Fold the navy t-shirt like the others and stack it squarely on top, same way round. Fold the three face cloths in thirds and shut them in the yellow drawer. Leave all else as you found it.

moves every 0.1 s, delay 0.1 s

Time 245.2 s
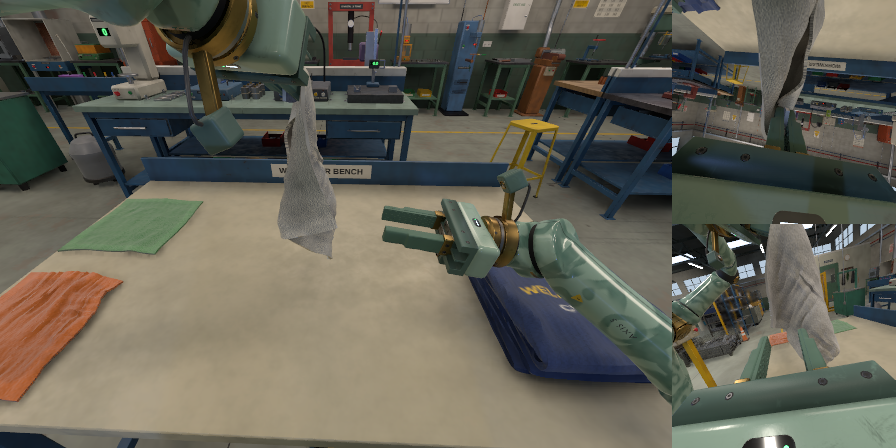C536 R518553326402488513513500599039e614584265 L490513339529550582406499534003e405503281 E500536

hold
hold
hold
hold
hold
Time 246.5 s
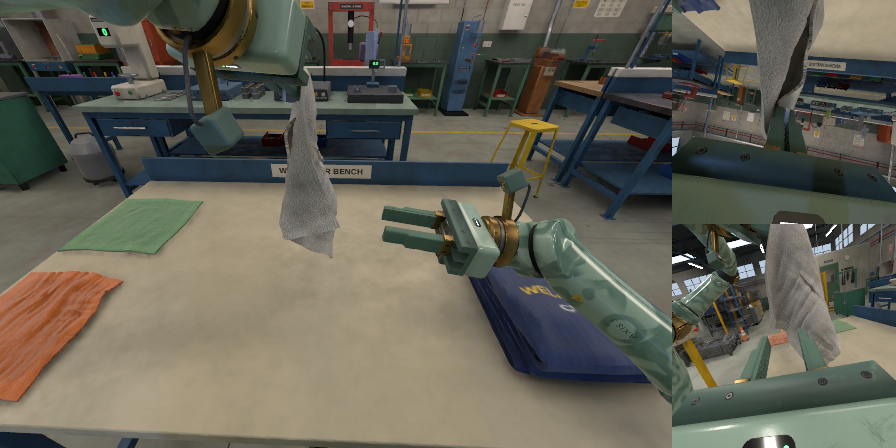C536 R518553326402488513513500599039e614584265 L490513339530550582406499534003e405503281 E500536

R492497493500502502503
R484496487501504504505
R481495484501505504500
R482495486500505503500
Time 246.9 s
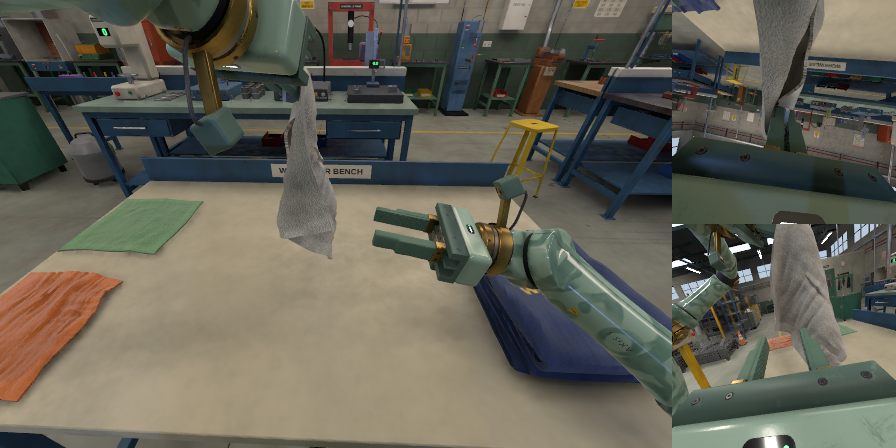C536 R514552323403485517517500599044e613585264 L490513339529550582406499534003e405503281 E500536

R481494493500503502500
R478495500
R476495504 L500500500
R476495505
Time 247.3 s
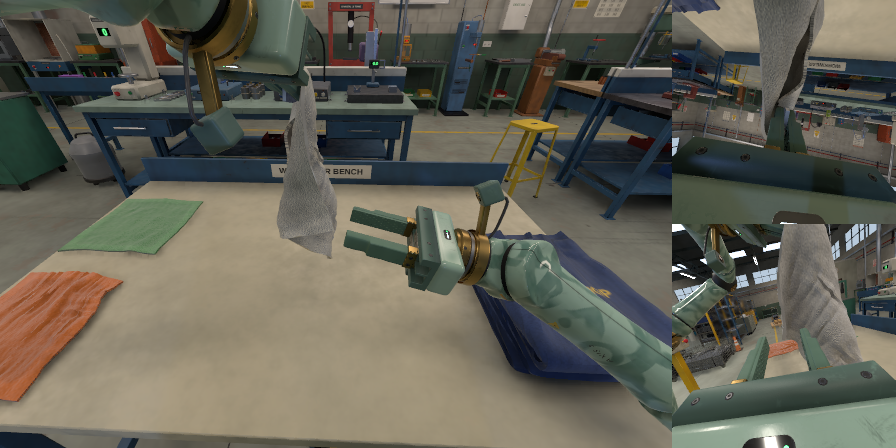C536 R503550321404482520520500598044e609585268 L490513339529550582406499534003e405503281 E500536

R476495504
R479496504e489493517
R487497502e494494511
Re498497504
